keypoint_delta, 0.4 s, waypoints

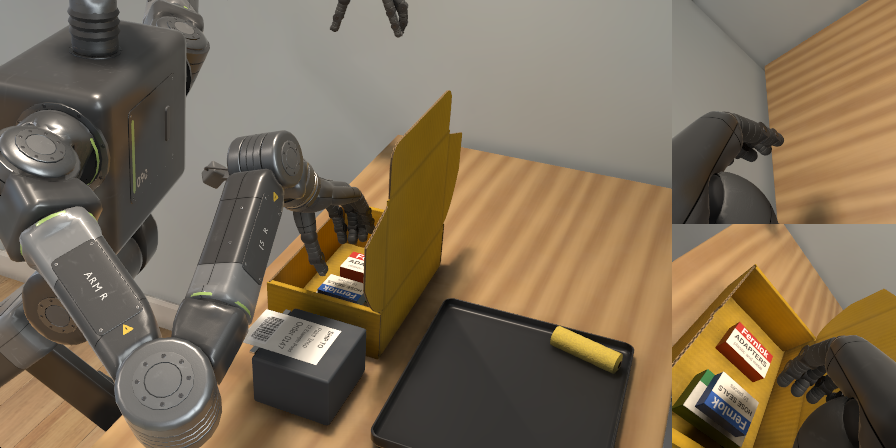R 2 617 970, 26 97 -3, 43 -8 90, 61, tips 15 8 125, 21 85 126, 4 84 125, -13 85 121, -28 87 110. L 60 451 1462, 0 100 0, -98 0 21, 96, tips 15 12 123, 21 -106 124, 4 -106 125, -13 -107 122, -28 -104 102. Base. Camera 753, 0 51 86, 100 -1 0

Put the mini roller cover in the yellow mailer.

R476506333448512542457498546t500500500i500500500m500500500r500500500 L499500500500499500500499500 B500500500
